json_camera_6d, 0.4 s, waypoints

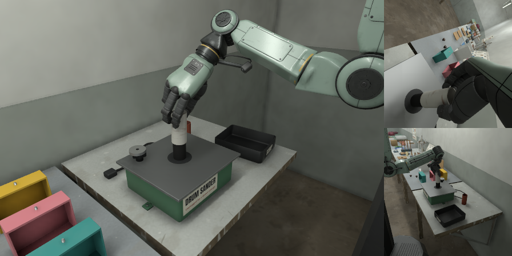R -36 -29 694, -32 74 59, -54 37 -76, 35, tips 20 26 148, 31 81 150, 8 80 150, -13 49 72. Base. Camera 404, 0 -90 -43
{"arm": {"position": [-0.036, -0.029, 0.694], "rotation": [0.776, 0.561, -0.288, -0.544, 0.365, -0.755], "gripper": 0.035, "thumb": [0.020, 0.026, 0.148], "index": [0.031, 0.081, 0.150], "middle": [0.008, 0.080, 0.150], "ring": [-0.013, 0.049, 0.072]}, "base": [0.000, 0.000, 0.000]}

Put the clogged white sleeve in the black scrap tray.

{"arm": {"position": [-0.034, -0.087, 0.669], "rotation": [0.777, 0.559, -0.290, -0.544, 0.364, -0.756], "gripper": 0.020, "thumb": [0.021, 0.045, 0.145], "index": [0.030, 0.071, 0.147], "middle": [0.007, 0.071, 0.147], "ring": [-0.013, 0.050, 0.068]}, "base": [0.000, 0.000, 0.001]}
